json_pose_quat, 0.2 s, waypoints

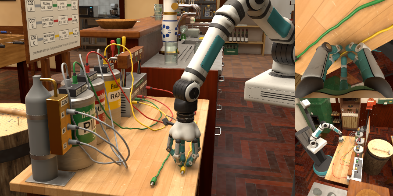R 246 531 16, 0 0 -100, -94 -34 0, 24, tips 0 -20 147, 20 -6 147, 11 16 147, -12 17 146, -19 -6 146. Base. Camera -279 1492 547, 56 -79 -27, -82 -58 0
{"arm": {"position": [0.246, 0.531, 0.016], "rotation": [0.001, -0.820, 0.573, 0.001], "gripper": 0.024, "thumb": [0.000, -0.020, 0.147], "index": [0.020, -0.006, 0.147], "middle": [0.011, 0.016, 0.147], "ring": [-0.012, 0.017, 0.146], "little": [-0.019, -0.006, 0.146]}, "base": [0.000, 0.000, 0.000]}

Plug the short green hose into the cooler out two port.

{"arm": {"position": [0.246, 0.531, 0.020], "rotation": [0.001, -0.820, 0.572, 0.001], "gripper": 0.028, "thumb": [0.000, -0.023, 0.147], "index": [0.022, -0.008, 0.147], "middle": [0.013, 0.019, 0.147], "ring": [-0.014, 0.019, 0.147], "little": [-0.022, -0.008, 0.147]}}
